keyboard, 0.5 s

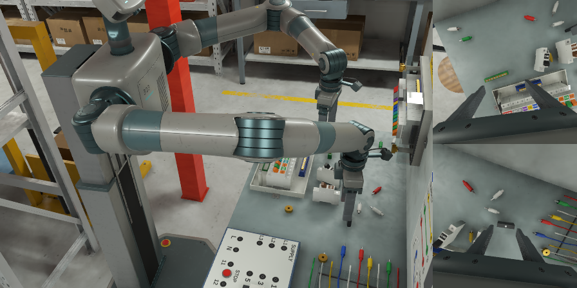R 296 923 859, 0 100 1, -17 1 -99, 64. L 299 865 1169, -1 100 0, -47 0 -88, 112. Base. Camera 977, -6 61 79, 100 9 0

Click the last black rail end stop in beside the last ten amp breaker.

L> d13 f51 w12 q6 z3
